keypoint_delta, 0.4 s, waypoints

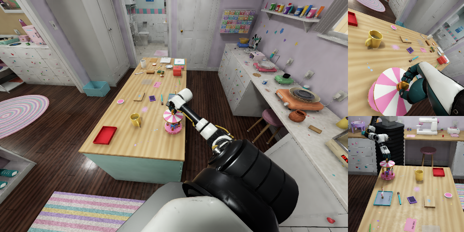R -8 601 619, 1 100 0, -56 0 83, 20, tips 15 27 124, 24 62 125, 6 62 125, -10 42 57, -21 41 52. Base. Head -44 47. Camera 803, 0 73 69, 100 0 0

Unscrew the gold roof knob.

R501500500500499526496499473t501515496i499493498m500492497r499501499l500500500 B500500500
